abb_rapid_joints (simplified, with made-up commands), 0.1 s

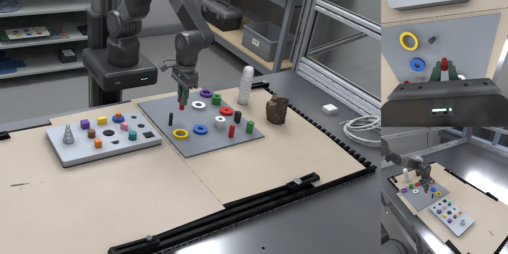R joints -7 41 80 0 59 97, 594 6 919, 0 1 -100, -100 0 0, 16. Torso joints 435. Base. Camera 1816 -757 1732, -70 47 -54, 49 86 10
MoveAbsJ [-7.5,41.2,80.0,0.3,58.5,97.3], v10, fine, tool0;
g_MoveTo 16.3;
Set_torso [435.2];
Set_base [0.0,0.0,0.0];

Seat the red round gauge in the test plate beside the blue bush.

MoveAbsJ [-0.8,39.6,81.9,0.0,58.4,90.8], v400, fine, tool0;
g_MoveTo 0.0;
